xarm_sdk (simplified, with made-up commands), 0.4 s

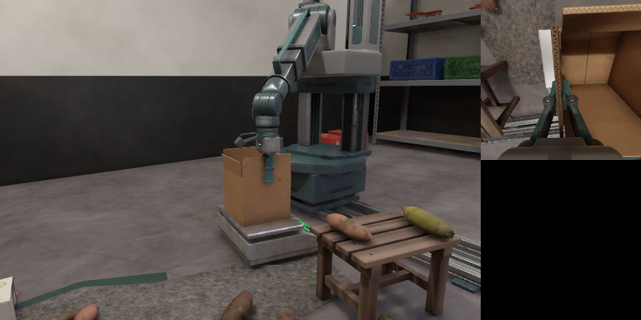R 517 187 264, 0 0 -100, -34 -94 0, 3. Base. Camera 1277 892 550, -66 -72 -21, -74 68 -2
arm.set_servo_cartesian([517.4, 187.0, 264.0, -179.9, -0.1, -19.7])
arm.set_gripper_position(22)
base.move(0.0, 0.0, 0.0)

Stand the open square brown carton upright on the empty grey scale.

arm.set_servo_cartesian([517.6, 186.8, 264.3, -179.9, -0.1, -19.7])
arm.set_gripper_position(301)
base.move(0.1, 0.2, 0.0)
